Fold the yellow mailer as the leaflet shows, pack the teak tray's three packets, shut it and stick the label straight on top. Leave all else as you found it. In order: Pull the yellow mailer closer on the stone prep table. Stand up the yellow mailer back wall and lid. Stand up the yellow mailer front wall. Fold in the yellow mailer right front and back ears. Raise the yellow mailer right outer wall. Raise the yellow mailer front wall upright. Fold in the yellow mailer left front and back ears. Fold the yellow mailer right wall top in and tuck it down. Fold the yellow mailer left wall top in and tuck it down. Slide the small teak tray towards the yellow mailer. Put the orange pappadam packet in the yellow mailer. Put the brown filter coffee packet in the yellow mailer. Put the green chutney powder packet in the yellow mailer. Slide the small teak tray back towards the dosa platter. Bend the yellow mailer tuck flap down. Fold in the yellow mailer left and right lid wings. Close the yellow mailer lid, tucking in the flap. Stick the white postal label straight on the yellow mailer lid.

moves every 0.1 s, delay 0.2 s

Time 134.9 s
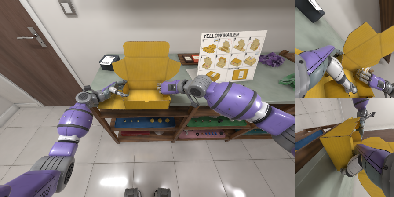C550 R527604354505570572400505502018t516535623i521568625m504567625r487575621e602564270 L472598350600505493494488401096t519516621i521389622m504391624r487390620e425596255 E500550

Rt500501500
Rt499500500i500498500
Rt500504499i500496499m500499500
Rt501511496i500491498m500497499r500498500
Rt502519493i499487497m500495499r500497500
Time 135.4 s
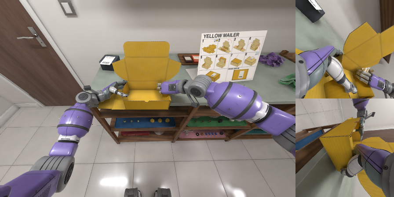C550 R527604354505570572400505502019t515534623i521569625m504567625r487575621e602564270 L472598350600505493494488401096t519516621i521389622m504391624r487390620e425596255 E500550

Rt502519493i499487497m500495499
Rt502514495i499492498r500497500 L500501499500500500500
Rt502514494i500491497m500497499r500497500 L501500498498501500500
Rt503518492i500488496m501496499r500496499 L501499497496501500500
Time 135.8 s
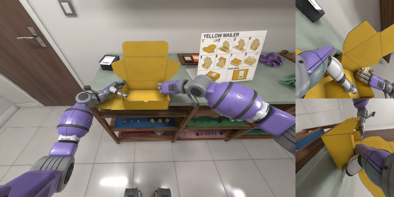C550 R528604354505570572400505502005t515542621i520562624m504563624r487571621e602564269 L472597350600505493494488401096t519516621i521389622m504391625r487390620e425596254 E500550

Rr500496499 L502499497495501500500
Rt503519491i499486495m500494498 L501499498496501501500
Ri499485495m500493497r500498500 L500499499
Rr500498500 Lt500503499i500499499m500496498r501497499
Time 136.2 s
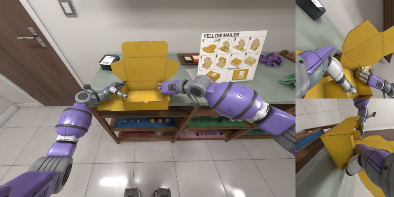C550 R527604354505570572400505502004t516543621i521562624m504563624r488567620e602564270 L473597349600505492493482402096t515515621i521389622m504392625r487390620e424596254 E500550

Rt503519491 Li500498499
Lm500497498
Rt503520491m500493498r500498500
hold
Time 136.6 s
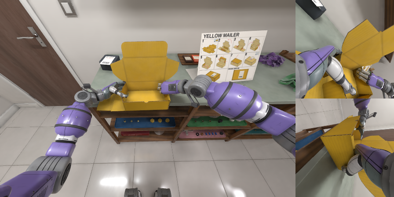C550 R527604354505570572400505502004t515543622i521562624m504563624r488565620e602564270 L473597349599506491492482402096t515518620i521388621m504388623r488387619e423596254 E500550

Li500501500
Rt503521490i500484494m500491496r500498500
hold
hold
R500503501501500500500
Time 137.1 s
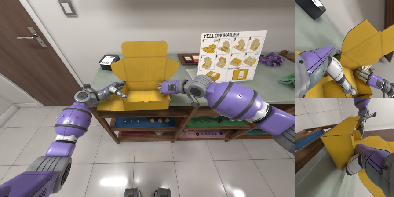C550 R527604354505570572400505502004t515543622i521562624m504562624r487563621e602564270 L473597349599505491492482402096t515519620i521389621m504388622r488387619e423596254 E500550

R500506501
R500508500502501500500
R500509500t503523488i498484494r500498500
R500512501501500500500t504527486i498482493m501490496r500497499
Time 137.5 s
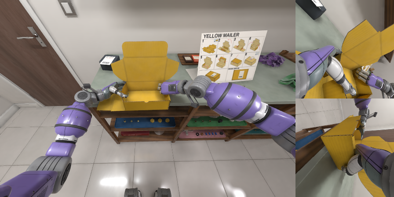C550 R527605354505569573400505502004t515543622i522561624m503562624r487563621e602565269 L473597349599505491492482402096t515519620i521388621m504388622r488387619e423596254 E500550

R500513501501500499500t504522489i499486495m501492497
R501513501500500499500t502508497i501495499m500498499r500499500
Rt501500500i501501500m500501500r500501500
Rt501499500i501502500m500502500r500503500
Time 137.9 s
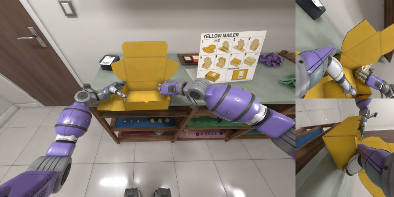C550 R527605354505566575400505502004t514542622i520560624m504561624r487562621e601566269 L473597349599505491492482402096t515519620i521388620m504388622r488387619e423596255 E500550

Rt502499500i501503500m500503501
Rm500503500
Rm500501500r500499500
R501510502t501501499m500498500
